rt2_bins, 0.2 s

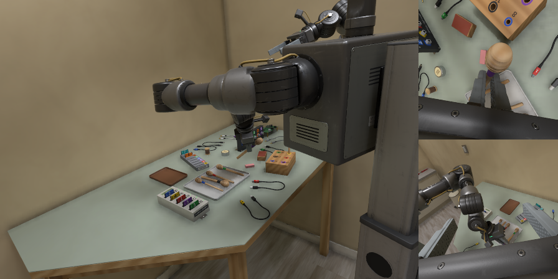R 394 -46 505, 33 88 -35, 93 -36 -4, 110. L 444 75 132, 35 -33 -88, -78 42 -47, 10. Base. Camera -371 644 543, 85 -40 -34, -46 -88 -11

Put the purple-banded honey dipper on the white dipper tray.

0 128 128 128 128 128 128 0 136 140 123 151 118 114 255 128 128 128
